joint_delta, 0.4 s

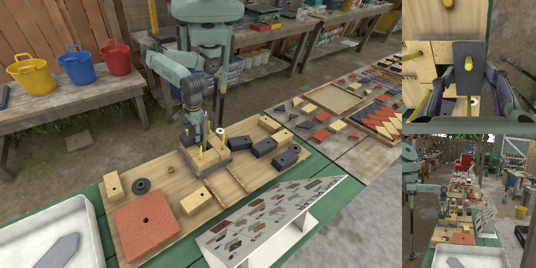R joints 67 109 -86 99 -70 91 98, 711 -136 129, 0 0 -100, -91 -41 0, 61. Torso joints 618. Base. Camera 1303 -182 715, -70 9 -70, 12 99 1

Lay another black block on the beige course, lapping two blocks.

R565511578569532545334509 B500500500
